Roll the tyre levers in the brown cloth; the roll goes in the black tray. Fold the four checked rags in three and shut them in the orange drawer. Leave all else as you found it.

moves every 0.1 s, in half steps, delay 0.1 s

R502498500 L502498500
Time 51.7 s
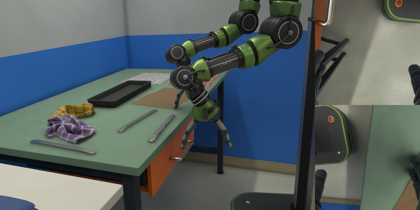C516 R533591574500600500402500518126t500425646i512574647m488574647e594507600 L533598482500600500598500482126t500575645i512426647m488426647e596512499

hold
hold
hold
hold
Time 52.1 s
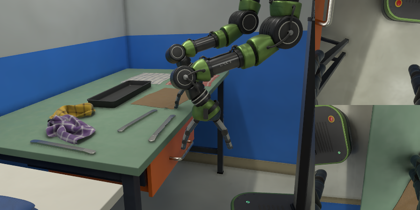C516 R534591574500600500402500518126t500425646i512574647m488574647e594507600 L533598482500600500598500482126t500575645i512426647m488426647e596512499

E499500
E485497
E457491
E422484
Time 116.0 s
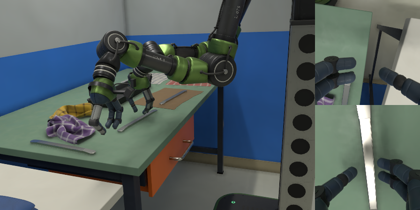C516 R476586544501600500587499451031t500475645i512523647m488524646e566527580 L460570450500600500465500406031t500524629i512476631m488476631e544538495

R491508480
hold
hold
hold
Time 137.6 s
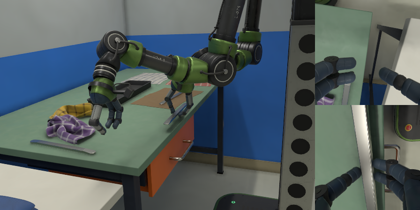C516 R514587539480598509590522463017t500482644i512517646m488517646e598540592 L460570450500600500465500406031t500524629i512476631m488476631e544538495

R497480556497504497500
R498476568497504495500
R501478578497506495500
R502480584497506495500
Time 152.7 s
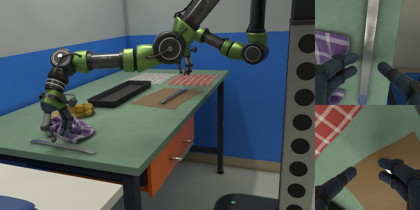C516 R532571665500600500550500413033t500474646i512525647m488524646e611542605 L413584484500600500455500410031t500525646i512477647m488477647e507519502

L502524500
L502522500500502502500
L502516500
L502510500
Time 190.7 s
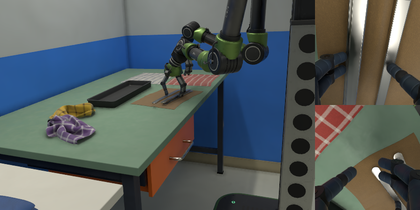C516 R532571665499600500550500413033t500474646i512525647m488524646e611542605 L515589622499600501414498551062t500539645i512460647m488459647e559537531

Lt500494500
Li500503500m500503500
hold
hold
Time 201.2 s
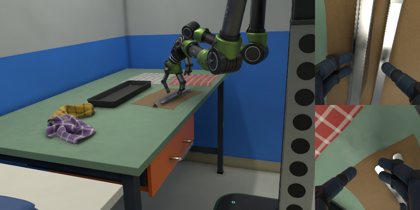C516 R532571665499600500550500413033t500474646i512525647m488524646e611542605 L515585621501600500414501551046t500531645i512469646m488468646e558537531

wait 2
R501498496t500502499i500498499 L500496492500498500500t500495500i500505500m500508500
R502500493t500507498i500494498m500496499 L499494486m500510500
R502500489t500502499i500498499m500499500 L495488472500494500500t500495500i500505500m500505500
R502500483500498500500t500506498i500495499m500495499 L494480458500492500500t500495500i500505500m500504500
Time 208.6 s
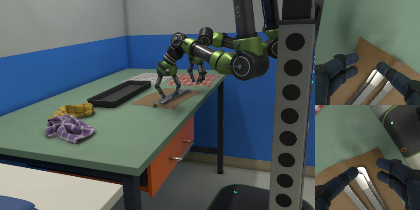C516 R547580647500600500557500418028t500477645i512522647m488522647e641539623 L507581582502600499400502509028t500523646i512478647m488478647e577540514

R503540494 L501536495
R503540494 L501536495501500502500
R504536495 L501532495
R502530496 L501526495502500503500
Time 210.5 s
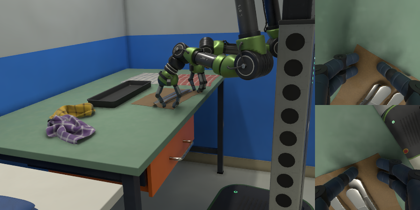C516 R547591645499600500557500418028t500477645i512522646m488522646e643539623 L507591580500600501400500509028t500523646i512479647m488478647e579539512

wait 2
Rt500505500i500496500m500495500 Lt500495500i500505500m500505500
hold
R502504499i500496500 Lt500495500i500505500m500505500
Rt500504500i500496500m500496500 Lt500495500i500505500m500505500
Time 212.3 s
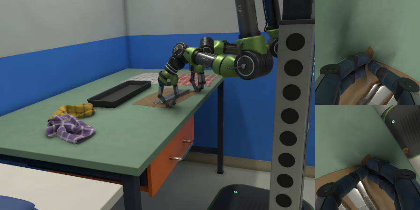C516 R547591645499600500557500418000t500493646i512506648m488506648e643539623 L507591581500600501400500509000t500508646i512494647m488492648e579539512

Rt500508497i500493497m500493497 Lt500472482i500523487m500524487
R503506501t500518491i500486493m500485493 L499504498t500473483
Rt500526484i500479488m500478488 Li500522488
Rt500527483i500479488m500476487 L499504498
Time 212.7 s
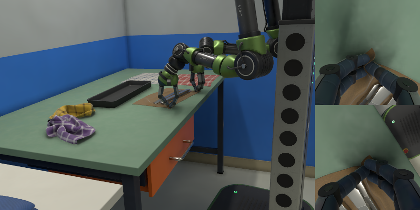C516 R547591645499600500557500418000t500495645i512503646m488506647e643539623 L507591581500600501400500509000t500505645i512495647m488494647e579539512

Rt500525484
hold
Rt500519487m500481489
R500504500
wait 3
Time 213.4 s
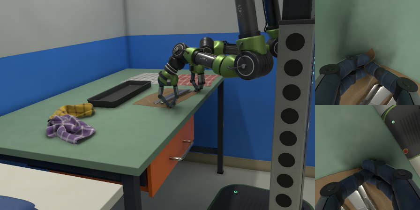C516 R547591645499600500557500418000t500501642i512500645m488502645e643539623 L507591581500600501400500509000t500505645i512495647m488494647e579539512

R500506500
hold
hold
R500504500 L500506500
hold
hold
L501504497
R500506500
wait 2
R502504499
L499502498
R500500500 L499500498
R498498501 L497496499
R498494501 L497494499
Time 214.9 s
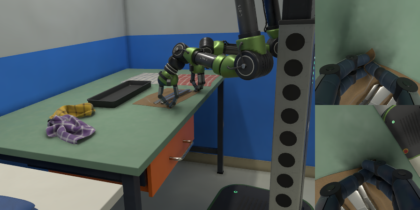C516 R547591645499600500557500418000t500501642i512500645m488502645e644539623 L507591581500600500400500509000t500505645i512495647m488494647e579539512

R498490501 L497490499
R498486501 L498488501
R498486501 L498486501
R498486501 L498486501
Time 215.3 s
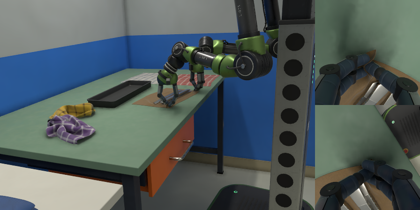C516 R547590646500600500557500418000t500501642i512500645m488501645e643539623 L507589581500600500400500509000t500505645i512495647m488494647e579539512

R497488499
L499492498
R499494498
hold
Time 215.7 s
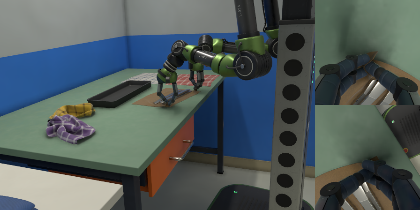C516 R546588646500600500557500418000t500501642i512500645m488501645e642539623 L506588581500600500400500509000t500505645i512495647m488494647e579539513

hold
L502498499
Rt500509495i500492496m500491495
Rt500505497i500495498m500494497
Rt500503498i500497498m500496498
Rt500500499i500499499m500498499
Rt500497501i500502501m500501500
Ri500502501
R502496499t500493502i500506502m500505501
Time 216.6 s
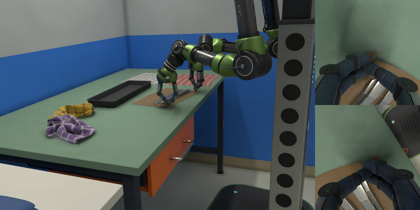C516 R546588646500600500557500418000t500498643i512503646m488504646e642539623 L506588581500600500400500509000t500505645i512495647m488494646e579539513

R502492499t500482502i500517502m500516501
R502488499t500474502i500521501m500524501
R502488499t500478500i500522500m500521500
R502490499t500487500
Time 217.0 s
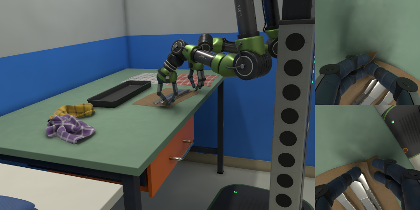C516 R546586646500600500557500418031t500474645i512522647m488524647e642539623 L506588581500600500400500509000t500505645i512495647m488494646e579539513

Rt500495500i500508500
Ri500502500m500502500
hold
Rt500501500m500499500
hold
Ri500499500
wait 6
R500500500t500495501i500506500m500506500
R499500503500496500500
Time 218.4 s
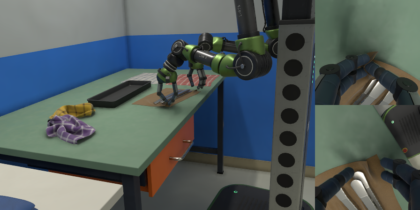C516 R546586646500600500557500418041t500470645i512528647m488528647e642539623 L506588581500600500400500509000t500505645i512495647m488494646e579539513

R498502504500492500500
R495502508500488500500t500498500
R494504510502482499500
R493506511500480500500
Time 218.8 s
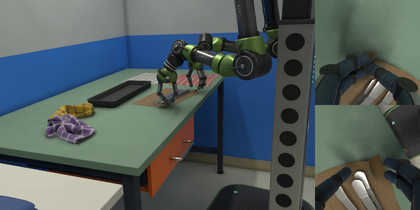C516 R546586647500600500561500421051t500465646i512534647m488534647e642539623 L506588581500600500400500509000t500505645i512495647m488494646e579539513

R493510511500480500500
R493512509500482500500
R497516506
R498516504500492500500
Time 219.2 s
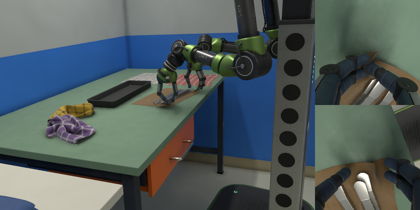C516 R544588648500600500569500428052t500465646i512534647m488534647e641539622 L506588581500600500400500509000t500505645i512495647m488494646e579539513

R498516501
R500514500
R502510499500498500500
R502506499
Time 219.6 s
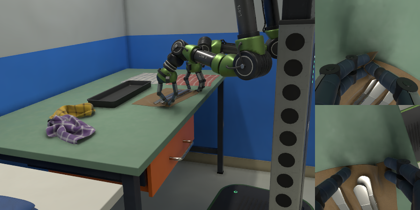C516 R544591649501600500571499430052t500465646i512534647m488534647e641539622 L506588581500600500400500509000t500505645i512495647m488494646e579539513

hold
hold
Ri500500499
R502504499
hold
R502504499
hold
R502506499t500500499
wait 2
Rt500504500i500496500m500496500
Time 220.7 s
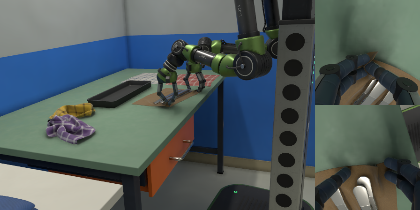C516 R544591649501600500572499430051t500465645i512534646m488534646e641539622 L506588581500600500400500509000t500505645i512495647m488494646e579539513

Ri500496501
R502504499t500504501i500496501m500495501
Rt500504501i500496501
Rt500504500i500495500m500496500
Rt500505500i500495500m500495500
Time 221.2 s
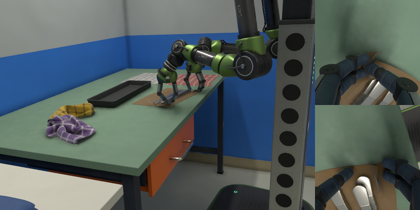C516 R544591649501600500572499430044t500469646i512530647m488530647e641539622 L506588581500600500400500509000t500505645i512495647m488494646e579539513

Rt500506500i500495500m500495500
Ri500495500m500495500
Rt500505500i500495500m500495500
Rt500505500i500495500m500496500
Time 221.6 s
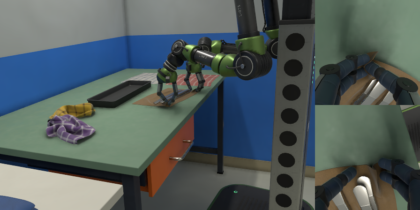C516 R544591649501600500572499430033t500475646i512524646m488526646e641539622 L506588581500600500400500509000t500505645i512495647m488494646e579539513

Rt500505500i500495500m500496500
Rt500505500i500496500m500496500
Rt500505500i500496501m500496501
Rt500505500i500496501m500496501
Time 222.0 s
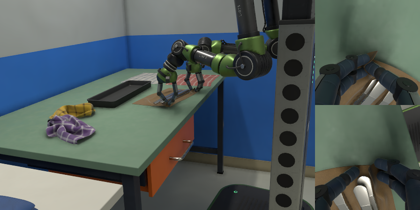C516 R544591649500600500572500430023t500480646i512519646m488521646e641539622 L506588581500600500400500509000t500505645i512495647m488494646e579539513

R504506500t500506500i500495500m500496500
R504506500t500506500i500494500m500495500
Rt500506500i500495500m500495500
Rt500506500i500495500m500495500
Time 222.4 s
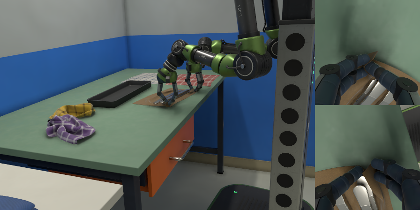C516 R544591649500600500572500430012t500485646i512513647m488516646e641539622 L506588581500600500400500509000t500505645i512495647m488494646e579539513

Rt500506500i500495500m500495500
Rt500506499i500495500m500495500
Rt500506499i500495500m500495500
Rt500506500i500495500m500495500
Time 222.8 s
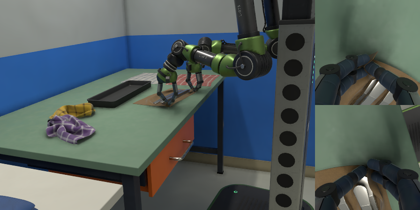C516 R544591649500600500572500430002t500491646i512508647m488512647e641539622 L506588581500600500400500509000t500505645i512495647m488494646e579539513

R503504501t500501500i500494500m500499500
Rt500503499i500498499m500498499
Rt500510496i500493497m500492497
Rt500516492i500489494m500488495
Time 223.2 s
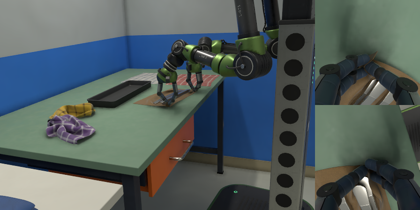C516 R544591649500600500572500430000t500492647i512505647m488511647e641539622 L506588581500600500400500509000t500505645i512495647m488494646e579539513

Rt500518491i500487494m500485494
R503504498t500516491
R505506497
hold
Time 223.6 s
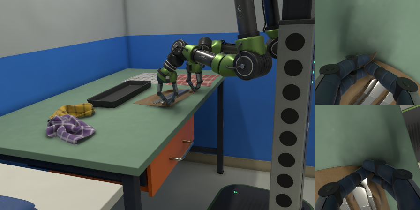C516 R544591649500600500572500430000t500496645i512501646m488509646e641539622 L506587581500600500400500509000t500505645i512495647m488494646e579539513

hold
R505504497
R505506497
R507506496
hold
R507506496
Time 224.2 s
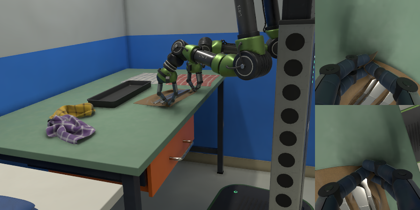C516 R544591648500600500572500430000t500495645i512501646m488509646e642539622 L506588581500600500400500509000t500505645i512495647m488494646e579539513

R507506496
hold
R507506496
hold
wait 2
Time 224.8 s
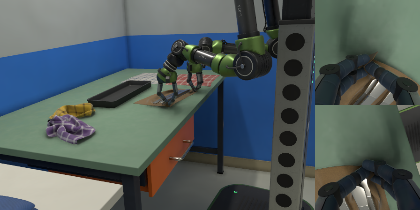C516 R545591648500600500572500430000t500495645i512501646m488509646e642539622 L506588581500600500400500509000t500505645i512495647m488495646e579539513

R506506499
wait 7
R503502498
R506504499
R506502499
R506500499
R506496499
R504490500
R502486499
R502486499
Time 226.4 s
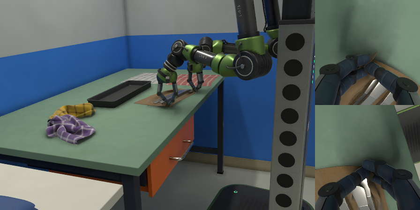C516 R545590648501600500572499430000t500496645i512501646m488509647e643539622 L506588581500600500400500509000t500505645i512495647m488495646e579539513

R502486499
R502488499
hold
R500494500
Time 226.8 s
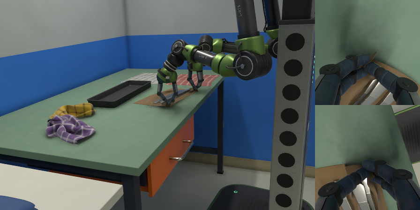C516 R545589648501600500571499430000t500496645i512501646m488509647e643539622 L506587581500600500400500509000t500505645i512495647m488495646e579539513

hold
hold
hold
R502498499
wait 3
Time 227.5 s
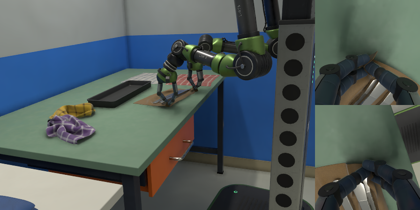C516 R545588648501600500571499430000t500496645i512501646m488509647e642539622 L506588581500600500400500509000t500505645i512495647m488495646e579539513

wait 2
L500498500
R500496500 L500496500
R500492500 L498494501
R498488501 L498490501
R497486502 L497488502
R496484505 L495486503
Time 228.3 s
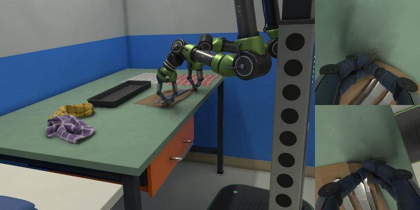C516 R545587648501600500572499430000t500496645i512501646m488509647e642539622 L506587581500600500400500509000t500505645i512495647m488495646e578539513

R494482506 L493484504
R492482507 L491484505
R490482506 L491484508
R490486506 L489488509
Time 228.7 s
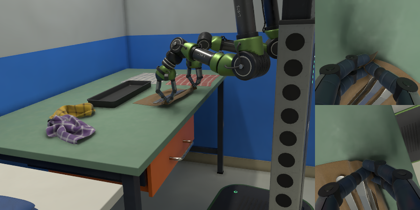C516 R544585649501600500572499430000t500496645i512501646m488509647e641539622 L505585582500600500400500509000t500505645i512495647m488494646e578540514

R488488507 L487490510
R489492509 L485492511
R487492510 L485492511
R487494510 L485492511
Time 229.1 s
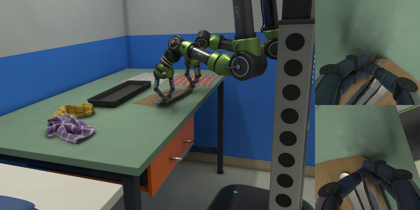C516 R542583650501600500571499430000t500496645i512501646m488509647e638540622 L503583583500600500400500509000t500505645i512495647m488494646e576540517

R486494508 L484492509
R488494507 L484494509
R490494506 L486494508
R491494505 L491496508
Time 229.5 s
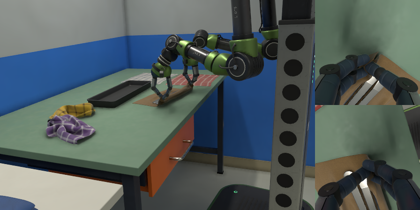C516 R540582651501600500572499430000t500496645i512501646m488509647e635540622 L500582585500600500400500509000t500505645i512495647m488494646e574541519

R494496506 L494496506
hold
L498498501
R500498500
